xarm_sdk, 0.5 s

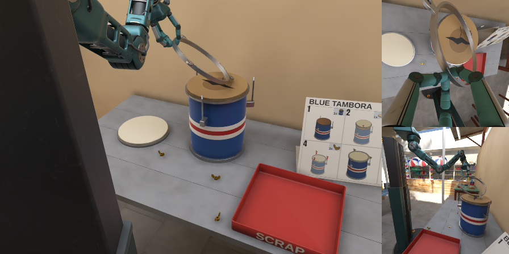R 616 -149 476, 3 -38 -92, -82 -54 19, 2, tips 0 -4 145, 15 8 153, -7 4 146. Base. Camera -459 -261 831, 83 4 -55, 2 -100 -4
arm.set_servo_cartesian([616.2, -149.3, 476.4, 168.1, -19.4, -52.4])
arm.set_gripper_position(13)
arm.move_thumb(0.0, -3.7, 144.5)
arm.move_index(14.7, 8.5, 152.7)
arm.move_middle(-6.6, 3.8, 145.7)
base.move(0.0, 0.0, 0.0)

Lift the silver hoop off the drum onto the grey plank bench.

arm.set_servo_cartesian([618.2, -175.9, 549.1, 178.1, -3.0, -54.7])
arm.set_gripper_position(153)
arm.move_thumb(0.0, 13.6, 132.3)
arm.move_index(-23.2, -13.5, 116.0)
arm.move_middle(22.0, -13.0, 120.2)
